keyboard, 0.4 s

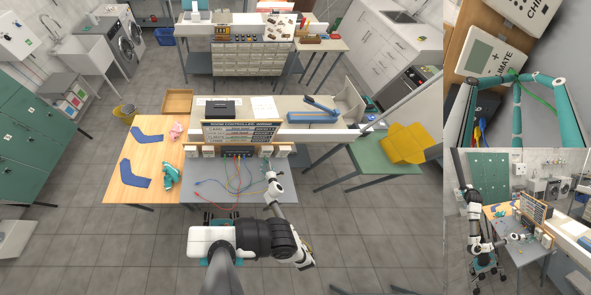R 358 1116 505, 0 40 91, -1 91 -40, 9, tips 0 -11 199, 9 5 199, -10 6 199. Base. Head 0 60. Camera 2019, 0 87 50, 100 0 0

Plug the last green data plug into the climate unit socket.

> r1 w4 x9 thumb 0 5 -1 index -5 -3 -2 middle 6 -3 -1
